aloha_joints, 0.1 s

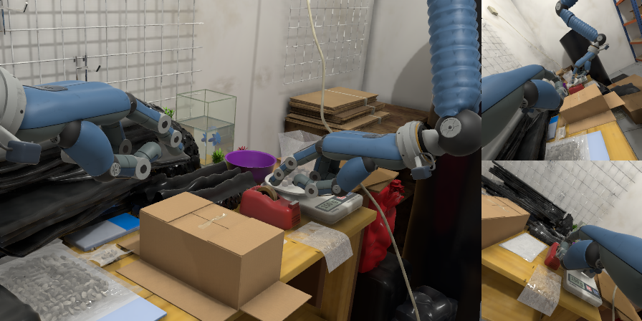R joints 94 22 14 122 -11 82 -24, 569 -259 60, 38 1 -93, 93 3 38, 0, tips 56 124 152, 50 174 194, 9 64 103, -18 60 95. L joints 84 55 66 90 -10 -38 -105, 634 192 202, 8 -45 -89, -15 88 -46, 0, tips 56 -124 151, 50 -176 193, 9 -65 103, -18 -60 95. Torso joints 342. Camera 99 626 493, 57 -75 -33, -78 -62 6
[1.459, 0.954, 1.158, 1.571, -0.176, -0.662, -1.829, 0.00, 0.056, -0.124, 0.151, 0.050, -0.176, 0.193, 0.009, -0.065, 0.103, -0.018, -0.060, 0.095, 1.648, 0.383, 0.245, 2.124, -0.191, 1.423, -0.417, 0.00, 0.056, 0.124, 0.152, 0.050, 0.174, 0.194, 0.009, 0.064, 0.103, -0.018, 0.060, 0.095, 0.342]

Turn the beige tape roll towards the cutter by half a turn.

[1.459, 0.954, 1.158, 1.571, -0.177, -0.662, -1.829, 0.00, 0.056, -0.124, 0.151, 0.050, -0.176, 0.193, 0.009, -0.065, 0.103, -0.018, -0.060, 0.094, 1.683, 0.379, 0.250, 2.105, -0.169, 1.369, -0.418, 0.00, 0.056, 0.124, 0.151, 0.050, 0.175, 0.194, 0.009, 0.064, 0.104, -0.018, 0.060, 0.095, 0.342]
